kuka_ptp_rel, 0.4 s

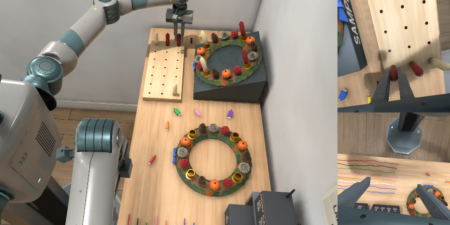R joints 114 30 -73 119 -56 104 -83, 412 -101 378, 0 0 -100, 0 100 0, 128. L joints 68 81 -70 56 -92 87 -115, 457 835 70, 0 0 -100, -100 -1 0, 19. Torso joints 737. Base. Camera 578 -341 1091, -9 57 -82, 99 14 -1

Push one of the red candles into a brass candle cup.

R: PTP_REL {A1 -0.01, A2 0.06, A3 0.02, A4 0.06, A5 0.01, A6 -0.01, A7 0.00}
L: PTP_REL {A1 3.67, A2 0.32, A3 1.67, A4 0.55, A5 -2.41, A6 4.77, A7 0.16}
L: GRIP(0.3)
